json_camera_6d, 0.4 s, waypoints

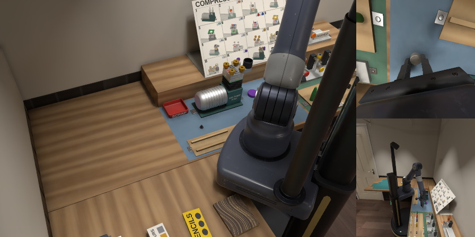R 404 -96 1428, -1 71 71, -61 56 -57, 28. Base. Camera 964, 1 -71 -71
{"arm": {"position": [0.404, -0.096, 1.428], "rotation": [0.795, 0.432, -0.425, -0.606, 0.558, -0.567], "gripper": 0.028}, "base": [0.000, 0.000, 0.000]}

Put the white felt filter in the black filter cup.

{"arm": {"position": [0.396, -0.137, 1.387], "rotation": [0.814, 0.415, -0.406, -0.581, 0.572, -0.579], "gripper": 0.025}, "base": [0.000, 0.000, 0.000]}
